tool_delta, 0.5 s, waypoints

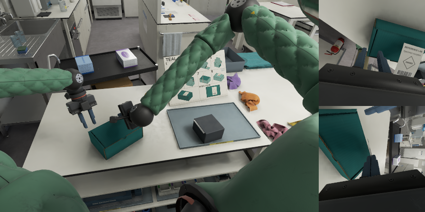R -165 600 679, -52 57 63, -37 -82 44, 0. L -303 620 645, 23 94 -25, 74 1 68, 30. Base. Camera 774, 1 62 78, 100 -2 0

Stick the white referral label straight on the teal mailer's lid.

R503498507500504497500 L500501500 B500500500
